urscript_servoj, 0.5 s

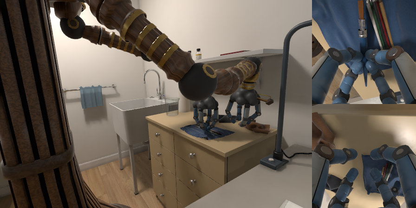R joints 46 42 -61 79 46 -91 -119, 763 -309 229, 10 20 -97, -70 71 8, 44, tips 0 -32 179, 31 0 178, 0 32 178, -32 0 179. L joints -4 73 -107 67 80 -68 -84, 638 -186 192, 0 0 -100, 94 35 0, 12, tips 0 17 178, 15 -3 177, 1 -14 177, -17 2 177. Torso joints 463. Base. Camera 0 -781 494, 48 86 -18, 86 -50 -7
servoj([0.8072, 0.7329, -1.0626, 1.3785, 0.8053, -1.5933, -2.0733]) # right
rq_move(197) # right
set_thumb([0.000, -0.032, 0.179]) # right
set_index([0.031, 0.000, 0.178]) # right
set_middle([0.000, 0.032, 0.178]) # right
set_ring([-0.032, 0.000, 0.179]) # right
servoj([-0.0664, 1.2673, -1.8740, 1.1720, 1.3909, -1.1810, -1.4673]) # left
rq_move(240) # left
set_thumb([0.000, 0.017, 0.178]) # left
set_index([0.015, -0.003, 0.177]) # left
set_middle([0.001, -0.014, 0.177]) # left
set_ring([-0.017, 0.002, 0.177]) # left
set_torso([0.463])
set_base([0.000, 0.000, 0.0000])

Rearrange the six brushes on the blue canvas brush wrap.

servoj([0.8070, 0.7325, -1.0628, 1.3776, 0.8048, -1.5924, -2.0737]) # right
servoj([-0.0631, 1.2727, -1.8731, 1.1687, 1.3999, -1.1849, -1.4470]) # left
rq_move(255) # left
set_thumb([0.000, 0.015, 0.177]) # left
set_index([0.011, 0.000, 0.175]) # left
set_middle([0.000, -0.010, 0.175]) # left
set_ring([-0.014, 0.000, 0.175]) # left
set_base([0.000, 0.000, -0.0001])
